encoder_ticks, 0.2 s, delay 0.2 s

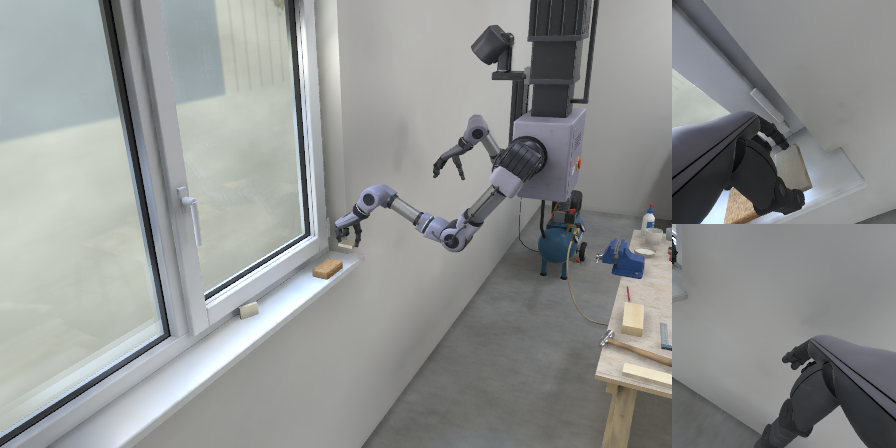R joints 25 36 134 -142 114 -154, 422 -240 221, 0 0 -100, 100 0 0, 96, tips 15 -12 123, 26 105 124, 5 106 125, -16 106 122, -40 102 103. L joints 30 -5 87 -9 -78 6, 637 250 76, 4 0 -100, -99 -11 -4, 36, tips 15 -12 125, 24 -80 126, 5 -45 63, -12 -43 56, -28 -40 51. Torso joints 586. Base. Camera -326 1892 875, 49 -80 -36, -86 -51 -5
2333,2453,3573,438,3343,299,96,15,-12,123,26,105,124,5,106,125,-16,106,122,-40,102,103,2390,1993,3042,1948,1155,2113,36,15,-12,125,24,-80,126,5,-45,63,-12,-43,56,-28,-40,51,586,0,0,2048

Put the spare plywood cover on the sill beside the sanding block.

2333,2453,3573,438,3343,299,96,15,-12,123,26,105,124,5,106,125,-16,106,122,-40,102,103,2391,2002,2932,1948,1262,2135,21,18,-31,122,23,-63,123,5,-45,63,-12,-42,56,-28,-41,51,586,0,0,2048
